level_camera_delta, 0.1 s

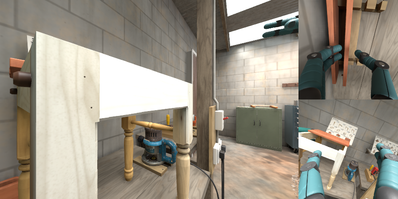R 317 -175 266, -84 -4 53, 50 -40 76, 126, tips 0 -75 146, 12 74 147, -12 74 146. L -635 269 257, 3 100 4, 80 0 -60, 30, tips 0 24 146, 12 -23 146, -12 -23 146. Base. Head -1 0. Camera 1093, 0 0 100, 100 0 0

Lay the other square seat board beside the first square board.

R501500500500500500499t500501501i500500500m500500500 L501499500500500500499t500500500i500500500m500500500 B502506491
